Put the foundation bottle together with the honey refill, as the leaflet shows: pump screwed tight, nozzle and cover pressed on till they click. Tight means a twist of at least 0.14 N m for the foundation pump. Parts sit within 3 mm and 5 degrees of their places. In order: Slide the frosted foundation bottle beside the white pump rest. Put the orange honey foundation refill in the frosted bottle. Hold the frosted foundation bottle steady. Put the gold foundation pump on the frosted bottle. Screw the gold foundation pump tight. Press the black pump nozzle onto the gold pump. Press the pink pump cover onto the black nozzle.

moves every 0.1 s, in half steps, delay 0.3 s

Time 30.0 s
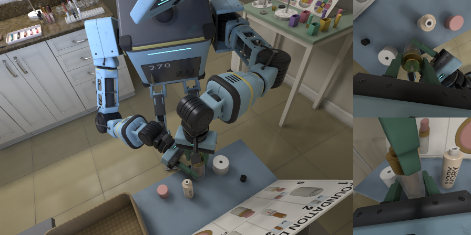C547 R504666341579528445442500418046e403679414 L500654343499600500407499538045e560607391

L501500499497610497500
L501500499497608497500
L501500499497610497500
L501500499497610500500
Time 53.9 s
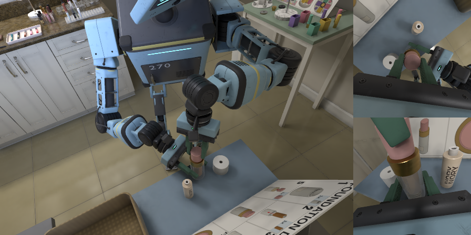C547 R504666341579528445442500418046e403679414 L500646342491598480409500542036e568608393

L501514499
L501508499
L501502499
L501496499
L501494499
hold
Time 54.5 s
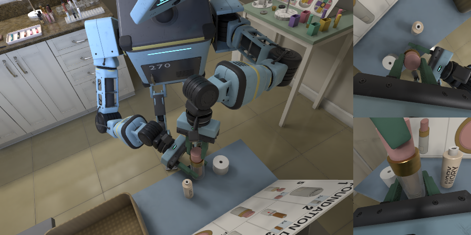C547 R504666341579528445442500418046e403679414 L500646342491598480409500542036e569608393

hold
hold
L500500500500500500500
hold
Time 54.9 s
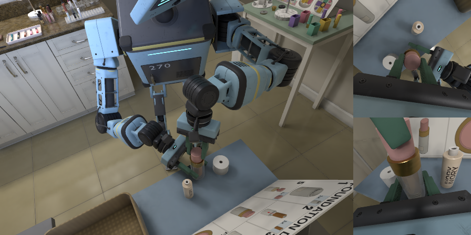C547 R504666341579528445442501418046e403679413 L500646342491598481409500542036e569608393

hold
hold
L500500500
hold
hold
hold
L500500500500500500517
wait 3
R500500500500500500532 L500496500
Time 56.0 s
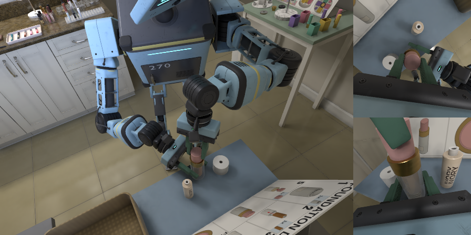C547 R504666341579528445442500418046e403679414 L500646342491598480409500542042e569608393

L500482500
L501462501
L501434504
R499498501 L503414509
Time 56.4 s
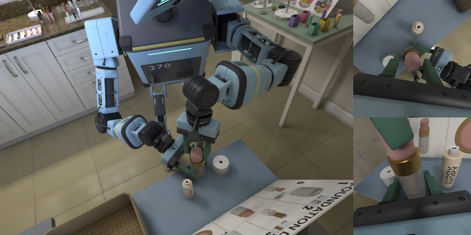C547 R504666341579528445442500418059e403679414 L500645342491598481409500542053e569608393

R489496508 L503404511
R474492517 L504410513
R459484526 L504434510
R449476536 L503460506
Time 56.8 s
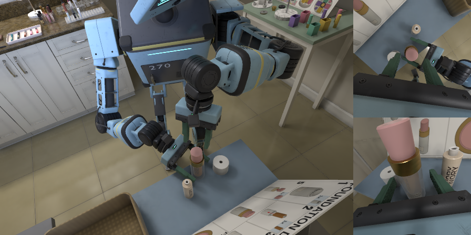C547 R503666341579528445442500418078e403679414 L500630343491598480409500542053e568601393

R443462539 L503484503
R447452538
R460456528 L500500500
R476472518
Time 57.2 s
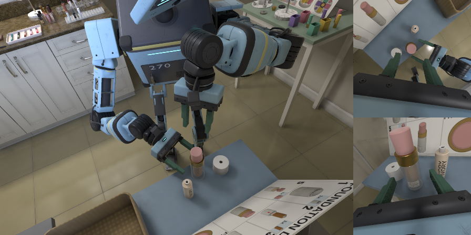C547 R494662348578528445442500418078e395680417 L501617345491598480409500542053e566593394

R490488507
hold
hold
R500500500
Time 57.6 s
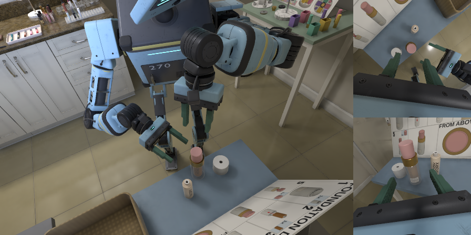C547 R486654353578528445442500418078e387678419 L501617345491598481409500542053e566593394

hold
hold
hold
hold
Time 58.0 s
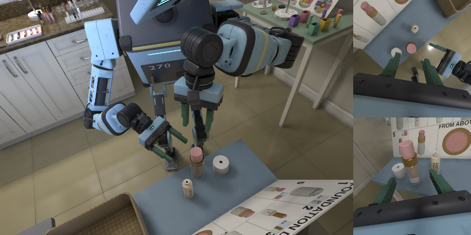C547 R486654353579528445442500418078e387678419 L501617345491598481409500542053e566593394

hold
hold
hold
hold
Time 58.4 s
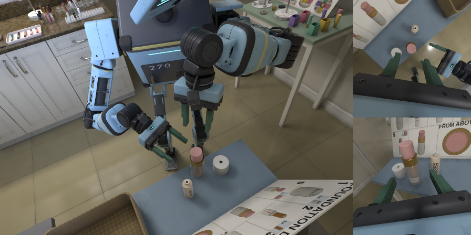C547 R486654353579528445442500418078e387678419 L501617345491598481409500542053e566593394

done
